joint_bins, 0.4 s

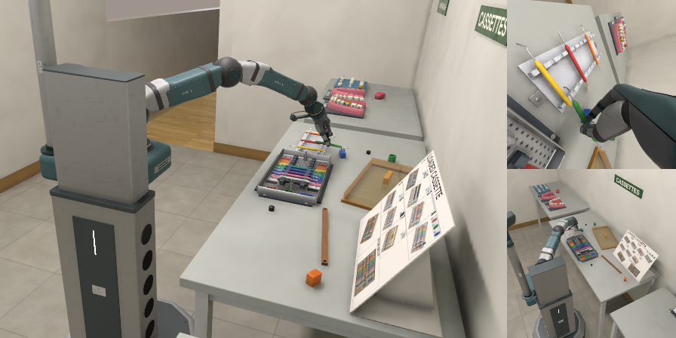R joints 44 65 48 26 -45, 621 -558 69, -15 -45 -88, 98 -16 -9, 0, tips 15 36 124, 16 56 126, 7 45 63. Torso joints 616. Base. Camera -1034 -670 656, 89 22 -41, 27 -96 7

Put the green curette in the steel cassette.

128 128 128 128 128 1 128 128 128 128 128 128 128 128 128 128 34 125 143
